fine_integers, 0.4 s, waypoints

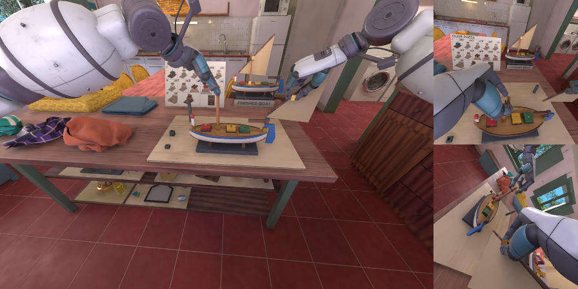R 822 -242 231, 41 3 -91, 8 99 7, 1, tips 22 45 152, 24 75 154, 9 56 79. L 782 48 264, 7 -59 -80, -99 -16 3, 12, tips 22 -34 153, 24 -79 155, 9 -55 83. Base. Camera 267 6 412, 79 6 -61, 7 -100 0
82235,-24181,23130,1226,27151,721,65,2193,4452,15221,2409,7499,15444,911,5615,7869,78165,4810,26393,20088,-17031,6423,1237,2179,-3429,15314,2358,-7879,15489,869,-5532,8349,0,0,0

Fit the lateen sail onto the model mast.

82227,-24080,23133,1225,27149,715,0,2247,5186,14984,2502,6851,15264,911,5612,7878,78158,4910,26513,20087,-17033,6432,981,2153,-3780,15339,2331,-7893,15546,873,-5534,9128,8,6,-1
